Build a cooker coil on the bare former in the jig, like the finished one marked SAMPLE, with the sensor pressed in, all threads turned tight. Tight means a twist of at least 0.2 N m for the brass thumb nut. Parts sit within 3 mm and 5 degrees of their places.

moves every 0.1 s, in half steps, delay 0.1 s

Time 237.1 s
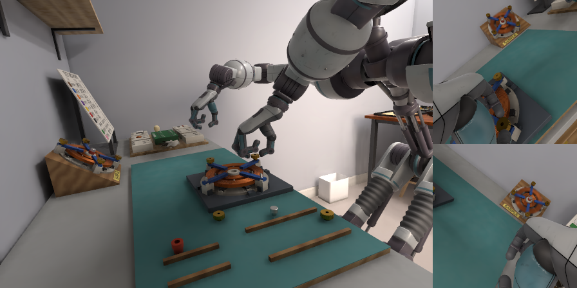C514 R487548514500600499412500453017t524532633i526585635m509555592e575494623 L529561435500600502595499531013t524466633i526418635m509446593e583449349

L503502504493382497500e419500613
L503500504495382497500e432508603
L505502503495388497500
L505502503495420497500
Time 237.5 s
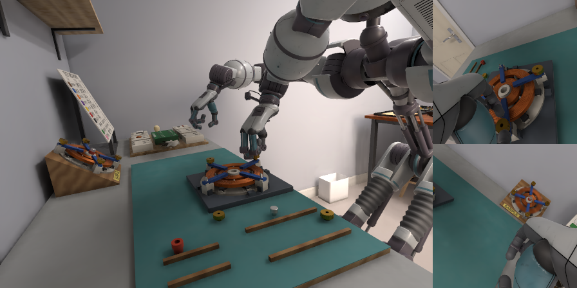C514 R487548514500600499412500453017t524532633i526585635m509555592e575494623 L529561436499600502540498592014t524466633i526418635m509446593e570452367

L502500502495454497500
L502500502497474496500
L502500502498478498500
L500502502500478498500e494500513
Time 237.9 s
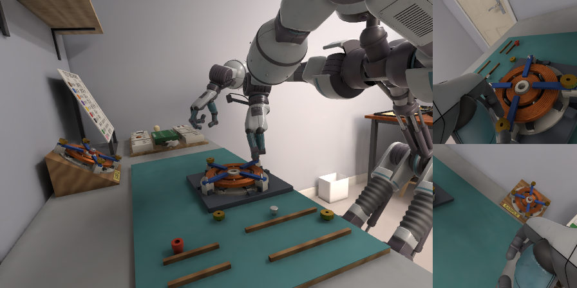C514 R487548514500600499412500453017t524532633i526585635m509555592e575494623 L529561436500600500507500600013t524466633i526418635m509446593e567454371

L500502500500478498500
L500500500500478500500
L502500502500478498500e499474531
L500500502500478498500e513414577
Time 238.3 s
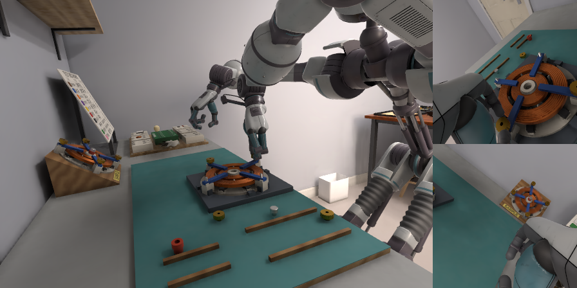C514 R487548514500600499412500453017t524532633i526585635m509555592e575494623 L529561436500600500491500600013t524466633i526418635m509446593e566452375

L500498502500478500500e522394594
L500496502498472500500e524402608
L500498500500458500500e528408631
L498498498500456500500e526428621
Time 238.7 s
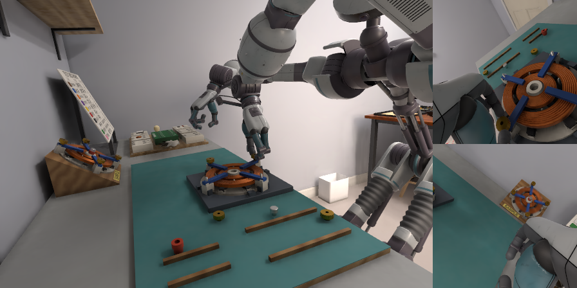C514 R487548514500600499412500453017t524532633i526585635m509555592e575494623 L530562436500600500472500596013t524466633i526418635m509446593e571431398

L496496499500474500500
hold
hold
L502500498500500500500
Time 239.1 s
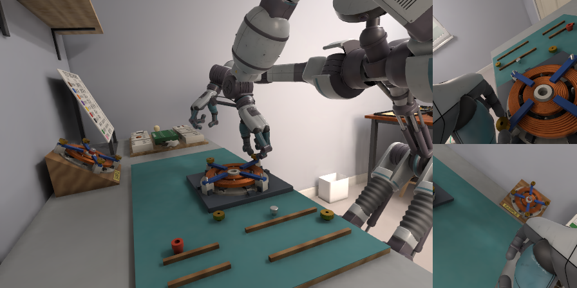C514 R487548514500600499412500453017t524532633i526585635m509555592e575494623 L529561436500600500456500590013t524466633i526418635m509446593e573427406

hold
L500500502
Le501498506
hold
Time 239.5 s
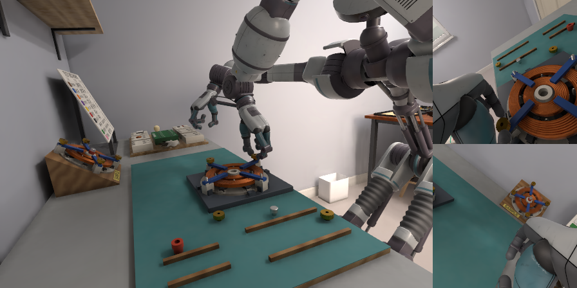C514 R487548514500600499412499453017t524532633i526585635m509555592e575494623 L529561436500600500456500590013t524466633i526418635m509446593e573427406

hold
Lt500499500i500501500
L500500500500502500500t500495500i500505500
L500500500500506500500e498504486
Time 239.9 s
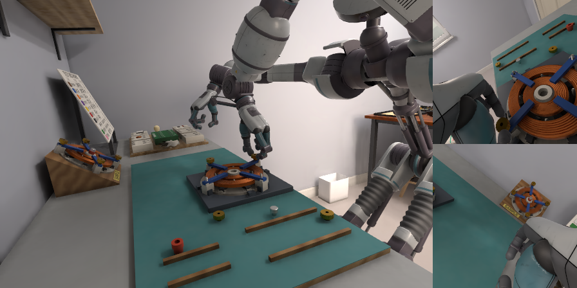C514 R487548514500600499412500453017t524532633i526585635m509555592e575494623 L529561436500600500457500590012t524465633i526420635m509446593e573427406

L500500500500514500500t500501500i500505500e495510472
L502500498500534500500t500500499i500501499e493520446
L502502498500556500500t501497498i501505497m500500498e490536416
L502502498502582500500t501492497i501507496m500501496e490562378
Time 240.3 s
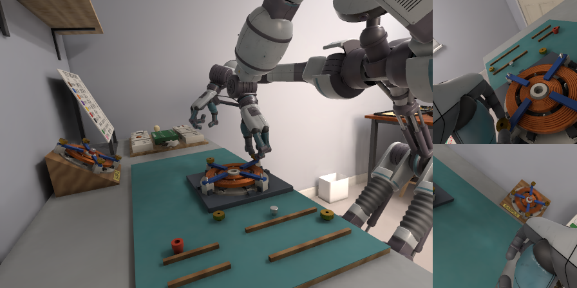C514 R487548514500600499412499453017t524532633i526585635m509555592e575494623 L529561436500600500479500598010t524464633i526422635m509446592e572431396

L500502498502600500500t501491497i501508496e491594349
L500502498502610500500t500491497i501508497m500500496e503612333
L498502498502616502500m500500496e525578358
L498502498503618504500m500500496
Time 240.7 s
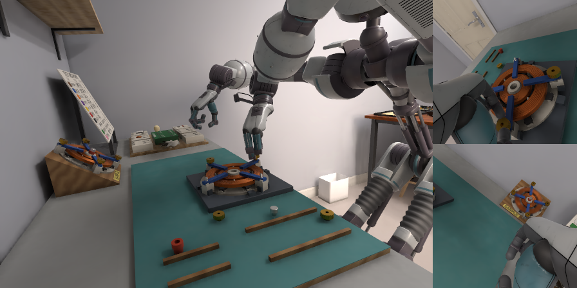C514 R487548514500600499412499453017t524532633i526585635m509555592e575494623 L529561435502600500552499585008t524463633i526423634m509446587e572449365

L500502500502620502500m500500496e568502395
L500504500502620502500m500500496e580502393
L500504500504620501500e587508392
L500504500504614499500t502491497m500500497
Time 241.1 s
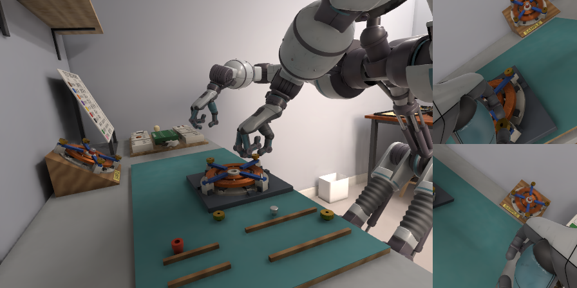C514 R487548514500600499412499453017t524532633i526585635m509555592e575494623 L529561436501600499599500516008t523463633i526423635m509446582e587449345

L500504500504604499500e571506427
L500502500504588499500m500499498
L500502500504560499500e532484483
L500502500504538499500
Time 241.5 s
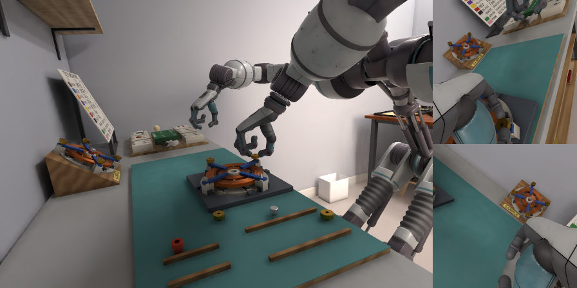C514 R487548514500600499412499453017t524532633i526585635m509555592e575494623 L528561436501600499590499455008t524463633i526423635m509445580e597448335

L500502500502530500500i502509497m500499499
L500504500502528500500e505472515
L500504500502528500500
L502504502500528500500
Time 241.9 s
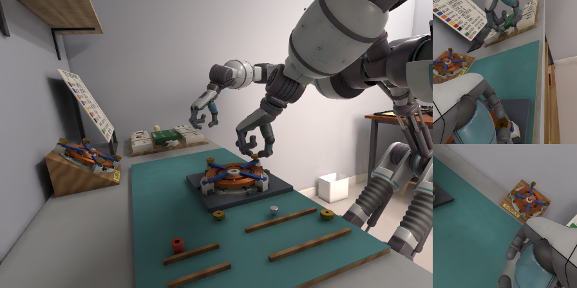C514 R487548514500600499412500453017t524532633i526585635m509555592e575494623 L528561436500600500578500438009t524463633i527423635m509444579e599442338

L502504500500528500500
L500504500500528498500e492462538
L498504500500528500500
L500502500500528500500
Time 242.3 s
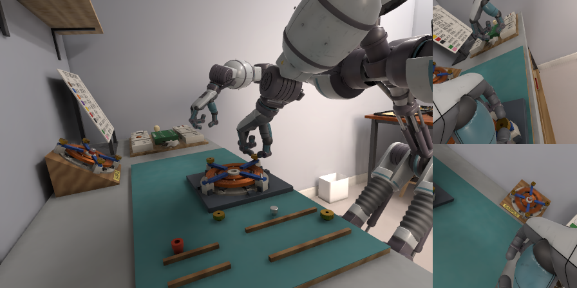C514 R487548514500600499412499453017t524532633i526585635m509555592e575494623 L528561436500600499564500423009t524463633i527423635m509444579e598437343

L500504500502530500500
L500504500502530498500e500596437
L500502500502530498500
L500502502500530500500
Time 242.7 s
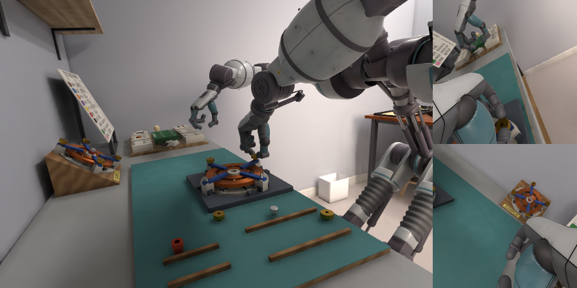C514 R487548514500600499412499453017t524532633i526585635m509555592e575494623 L528561436500600500546500411009t524463633i527423635m509444579e598455331

L500502500502530500500
L500502500502534500500e490568479
L500502500500550498500
L500502502500568500500e467582499
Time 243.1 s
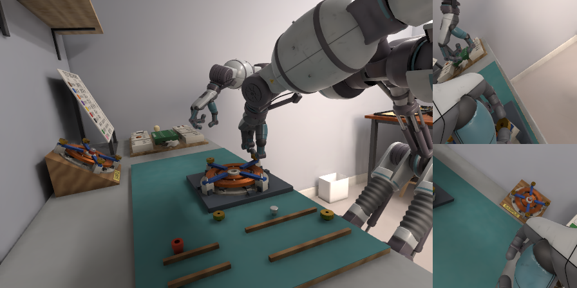C514 R487548514500600499412499453017t524532633i526585635m509555592e575494623 L528561436500600500520500402009t524463633i527423635m509444579e596470326

L500504502500582498500
L500504502500598498500e432572540
L500504502500612498500e421554560
L500504502500618498500e415534577
